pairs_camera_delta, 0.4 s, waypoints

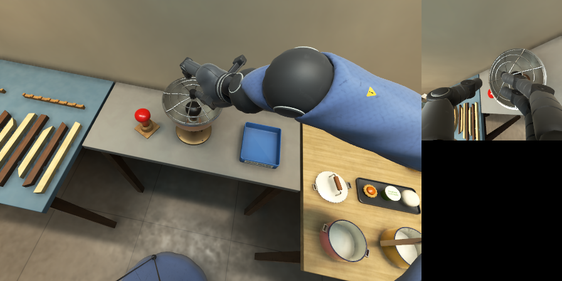R -39 -160 599, -42 -28 86, 62 61 50, 38, tips 0 -31 177, 15 29 178, -15 30 178. Base. Camera 779, 6 -47 -88

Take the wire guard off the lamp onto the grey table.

position x=-14 y=+3 z=+19 rotation rx=+12.0 ry=+25.4 rz=-34.8 grip=-1 thumb thumb_x=+0 thumb_y=+0 thumb_z=+0 index index_x=+0 index_y=+0 index_z=+0 middle middle_x=+0 middle_y=+0 middle_z=+0 | base forward=-1 left=+0 turn_left=+0.0
